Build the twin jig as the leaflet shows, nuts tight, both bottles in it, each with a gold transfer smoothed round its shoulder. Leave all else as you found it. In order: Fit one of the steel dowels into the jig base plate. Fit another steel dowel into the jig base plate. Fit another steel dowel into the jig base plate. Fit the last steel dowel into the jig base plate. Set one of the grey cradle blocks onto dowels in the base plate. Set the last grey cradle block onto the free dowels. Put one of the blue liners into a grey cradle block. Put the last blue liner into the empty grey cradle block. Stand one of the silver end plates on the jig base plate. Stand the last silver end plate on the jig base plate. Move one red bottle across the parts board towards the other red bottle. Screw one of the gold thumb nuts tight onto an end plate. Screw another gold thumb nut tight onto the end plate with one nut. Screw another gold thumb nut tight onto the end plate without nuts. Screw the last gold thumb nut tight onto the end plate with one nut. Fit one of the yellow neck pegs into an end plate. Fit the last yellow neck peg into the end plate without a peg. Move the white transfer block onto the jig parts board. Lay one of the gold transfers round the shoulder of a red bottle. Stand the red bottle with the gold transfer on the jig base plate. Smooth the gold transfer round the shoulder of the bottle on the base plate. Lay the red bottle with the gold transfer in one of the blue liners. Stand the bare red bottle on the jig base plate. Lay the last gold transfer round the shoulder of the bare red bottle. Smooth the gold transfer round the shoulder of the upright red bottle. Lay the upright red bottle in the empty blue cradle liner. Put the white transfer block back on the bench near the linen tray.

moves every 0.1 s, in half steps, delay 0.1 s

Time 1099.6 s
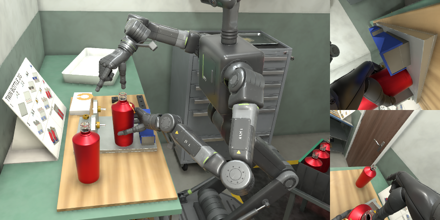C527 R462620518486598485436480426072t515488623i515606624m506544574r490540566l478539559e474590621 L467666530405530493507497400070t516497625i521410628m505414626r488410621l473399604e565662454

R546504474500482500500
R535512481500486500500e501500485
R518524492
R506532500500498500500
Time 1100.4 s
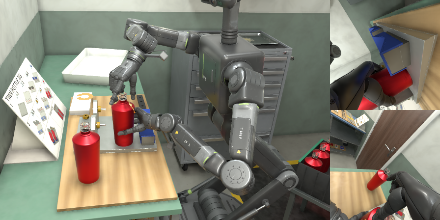C527 R470630513488598484445480419072t515488623i515606624m506544574r490540566l478539559e473595619 L467666530405530493507497400070t516497625i521410628m505414626r488410621l473399604e565662454

R501520504 Ll500502501
R501516504
R501514503
R501510503
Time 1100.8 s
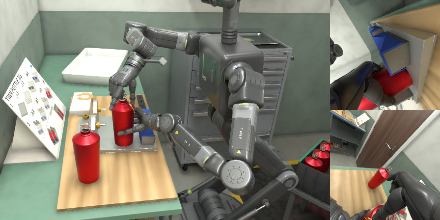C527 R470634513488598484445480419072t515488623i515606624m506544574r490540566l478539559e473597619 L467666530405530493507497400070t516497625i521410628m505414626r487410621l473399604e565662454

R501506503
hold
hold
hold
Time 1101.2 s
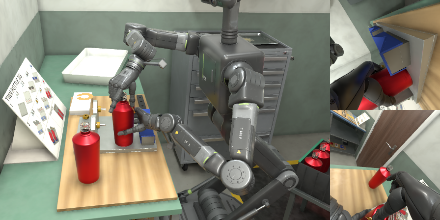C527 R469636513488598484445480419072t515488623i515606624m506544574r490540566l478539559e473598619 L467666530405530493507497400070t516497625i521410628m505414626r488410621l473399604e565662454

hold
R503504503
R503512503
R501514503
R499512504t499500500
R497508503
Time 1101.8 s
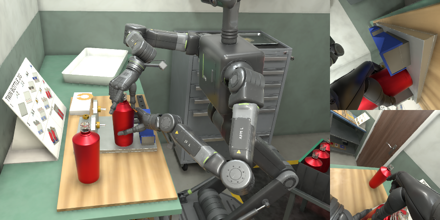C527 R470637513488598484445480419073t517487623i515606624m506544574r490540566l478539559e473599619 L467667530405530493507497400070t516497625i521410628m505414626r488410621l473399604e565662454

R494506504t497501500
R490502503t496501500
R490500503t494502500
R490500503t493503501
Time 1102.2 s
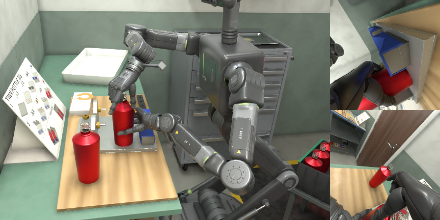C527 R469637513489598484444481419075t519485622i515606624m506544574r490540566l478539559e473599619 L467666530405530492507497400070t515497625i521410628m505414626r488410621l473399604e565662454

R489498502t492504501
R489498502t491505501
R489498502t491506501 Lt499449491l501502501
R490500503
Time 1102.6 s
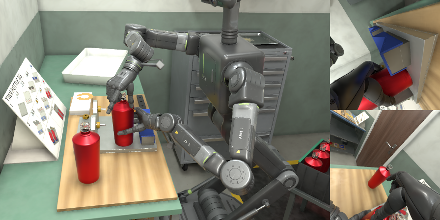C527 R467636512489598484444481419074t518486622i515606624m506544574r490540566l478539559e473599618 L467666530405530493507497400070t515497625i521410628m505414626r487410621l473399604e565662454

R490502503t491506501
R489502500
R489502500
R491504501t491507501
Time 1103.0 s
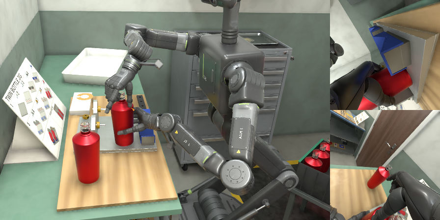C527 R466636512489598484444481419075t516485622i515606624m506544574r490540566l478539559e473599618 L467666530405530493507497400070t515497625i521410628m505414626r488410621l474399604e565662454

R493506502t492508501
Rt492508502 Lt501450491l500501501
R494506504
Rt492508502
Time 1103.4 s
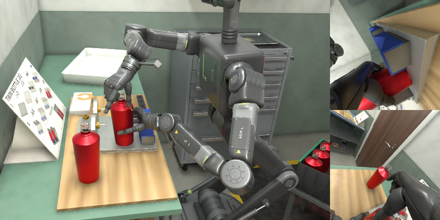C527 R466636511489598484444481419074t516486623i515606624m506544574r490540566l478539559e473599617 L467666530405530493507497400070t515497625i521410628m505414626r488410621l474399604e565662454

R494504504
R495496502t492508501
R497488503e501490504 Lt502450491m500522494
R499490504
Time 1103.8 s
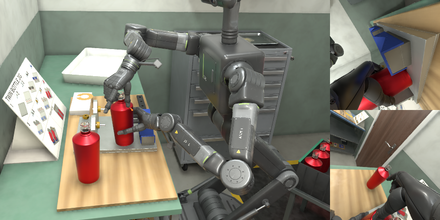C527 R465635511489598484444481419069t512491624i515606624m506544574r490540566l478539559e473598617 L467666530405530493507497400070t515497625i521410628m505414626r488410621l474399604e565662454

hold
R501496503497498501500t500499500
Rt501497499 Lt502450491l499502501
Rt502496499
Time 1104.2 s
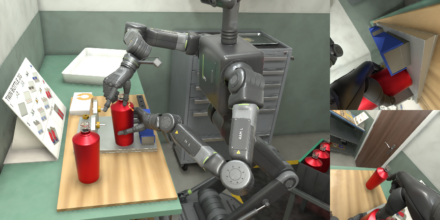C527 R465634511488598483445480419066t509494624i515606624m506544574r490540566l478539559e473597618 L467666530405530493507497400070t515497625i521410628m505414626r488410621l474399604e565663454

R504494501t503495498
R504486499t503495498
R504472499t503496499
R504460499t503498500
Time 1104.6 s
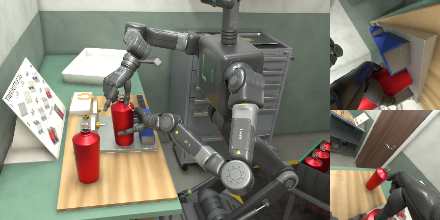C527 R465632511488598483445480419071t513489622i515606624m506544574r490540566l478539559e473596618 L467666530405530493507497400070t516497625i521410628m505414626r488410621l473400604e565663454

R504450501t502499501
R501446503
R493454512500504500500
R478472524500512500500
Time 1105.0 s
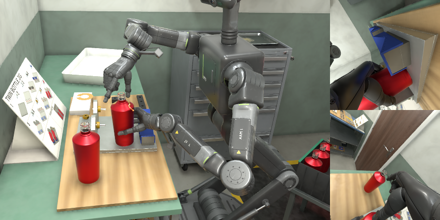C527 R465622511488598483445479419073t515487623i515606624m506544574r490540566l478539559e474591617 L467666530405530493507497400070t516497625i521410628m505414626r488410621l473400604e565663454

R466488535500518500500e502486524
R463496538500518500500
R462496539499518502500
R462500539500520500500
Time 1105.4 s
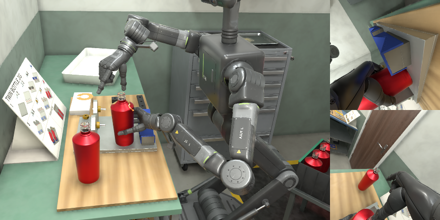C527 R458620518486598485436480426072t515488623i515606624m506544574r490540566l478539559e474590622 L467666530405530493507497400070t516497625i521410628m505414626r488410621l473400605e565662454

R464498536500518500500
R469498531500516500500
R478498524500512500500
hold
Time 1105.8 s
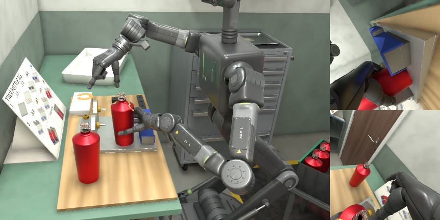C527 R451620524485598486427479435072t515488623i515606624m506544574r490540566l478539559e474590626 L467666530405530493507497400070t516497625i521410628m505414626r488410621l473400605e565662454

hold
hold
hold
R518498492500494500500
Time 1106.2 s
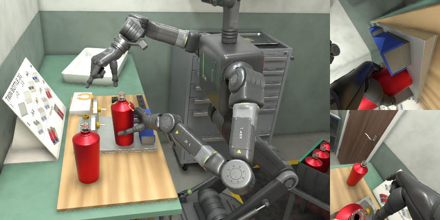C527 R450620525484598487426480436072t515488623i515606624m506544574r490540566l478539559e474590626 L467666530405530493507497400070t516497625i521410628m505414626r488410621l473400605e565662454

R535498479500486500500
R547498470500482500500
R550498469500482500500
R551498470500482500500e502494477
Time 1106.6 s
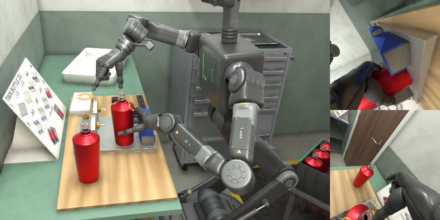C527 R459620519486598485434480428072t515488623i515606624m506544574r490540566l478539559e474590623 L467666530405530493507497400070t516497625i521410628m505414626r488410621l473400604e565662454

R551498470500482500500e503490480
R549500471499482502500e502498477
R544506473498484499500e499508478 Lt500450491
R527518484498490499500e497514490
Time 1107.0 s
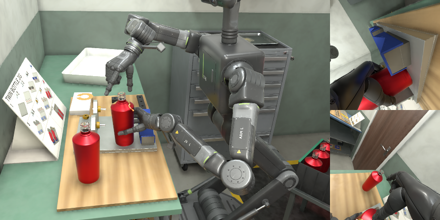C527 R469621512488598483443479420072t515488623i515606624m506544574r490540566l478539559e474589618 L467666530405530493507497400070t516497625i521410628m505414626r488410621l473400604e565662454

R510530495500496500500
R501532503500498500500
R499534504
R498532506
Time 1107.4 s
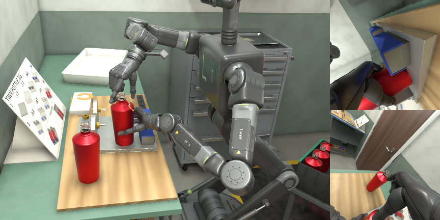C527 R470628512488598483445480419072t515488623i515606624m506544574r490540566l478539559e474594618 L467666530405530493507497400070t516497625i521410628m505414626r488410621l473400604e565663454

R499526504
R499522502
R499518502
R501516503 Lt499450491i500524500l499500500
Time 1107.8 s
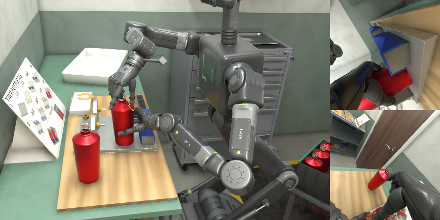C527 R470633512488598483445480419072t515488623i515606624m506544574r490540566l478539559e473597618 L467666530405530493507497400070t516497625i521410628m505414626r488410621l473400604e565663454

R501514504
R501508504
R501502503
hold
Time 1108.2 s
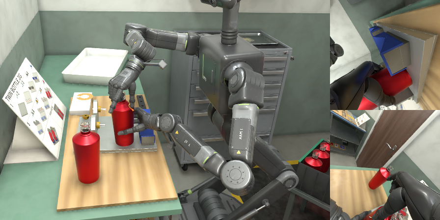C527 R469636512488598483445480419072t515488623i515606624m506544574r490540566l478539559e473598618 L467666530405530493507497400069t516497625i521410628m505414626r488410621l473399604e565663454

hold
R501506503
R501512503
R501512503
R499510502
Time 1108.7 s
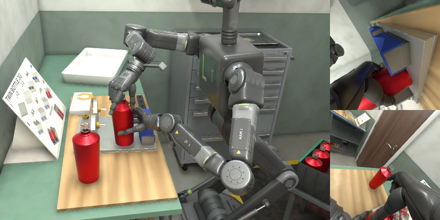C527 R470638512488598483445480419073t517487623i515606624m506544574r490540566l478539559e473600618 L467666530405530493507497400069t515497625i521410628m505414626r488410621l473399604e565663454

R498506499
R496502499t497501500
R494500498e501494498
R494498498t496502500
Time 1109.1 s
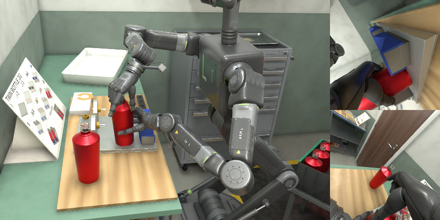C527 R469639511488598484445480419074t518486623i515606624m506544574r490540566l478539559e473600617 L467666530405530493507497400069t515497625i521410628m505414626r488410621l473399604e565662454

R492496497 Lt501450491l499500500
R492494499t495503501
R491494501t494503501
R493494502
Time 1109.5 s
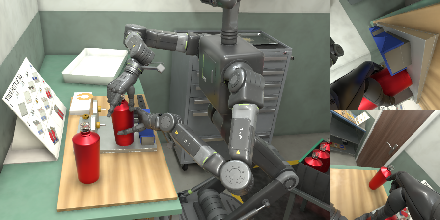C527 R468638510488598483445480419071t518489623i515606624m506544574r490540566l478539559e473599616 L467666530405530493507497400069t514496625i521410628m505414626r487410621l473398604e564662454

R493492502t493501499
R492492504t493500499
R492492505t492499499 Lt503450491m500522494
R492494505
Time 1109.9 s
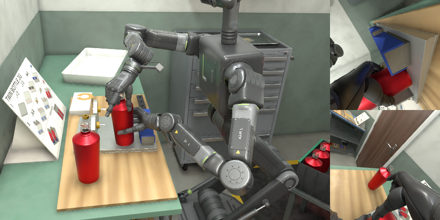C527 R467638510489598483445480419070t518490624i515606624m506544574r490540566l478539559e473599616 L467666530405530493507496400069t514496625i521410628m505414626r487410621l473398604e564662454

R492496505t491498499
R494496506
R494498506t490499498 Lt504450491
Rt489499498
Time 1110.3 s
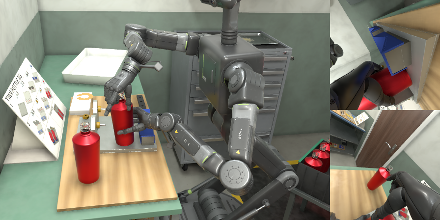C527 R466637510489598483445480419071t518489623i515606624m506544574r490540566l478539559e473599617 L467666530405531493507496400069t514496625i521410628m505413626r487410621l472398604e564662454

R495500507 Lt505450491m499523494r500509500
R495498507t487499498
R497488508 Lt506450491r500506500
R498480506t486498498 Lr500502500
